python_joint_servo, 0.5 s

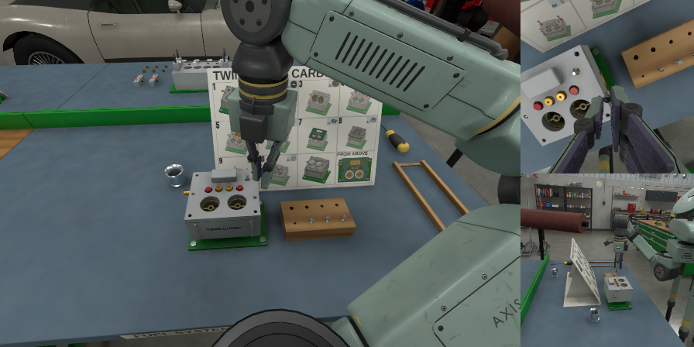R joints 56 112 -52 122 130 -106 -92, 516 76 1033, 0 0 -100, -13 -99 0, 8. Torso joints 583. Base. Head 13 45. Camera 236 18 1315, 69 15 -70, 22 -98 0
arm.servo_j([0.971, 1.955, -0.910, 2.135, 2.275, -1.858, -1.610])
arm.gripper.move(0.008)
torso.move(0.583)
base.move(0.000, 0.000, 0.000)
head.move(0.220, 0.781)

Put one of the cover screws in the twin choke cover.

arm.servo_j([0.702, 2.001, -0.992, 2.020, 2.234, -1.839, -1.778])
